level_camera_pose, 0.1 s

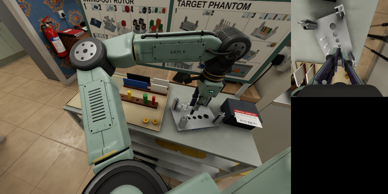R 212 365 293, -1 100 0, -18 0 -98, 9. Base. Head -23 47. Camera 1346, 0 73 68, 100 0 0
R553591323499600500482500402009 B500500500 E500500

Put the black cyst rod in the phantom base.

R553597323500600500482500402000
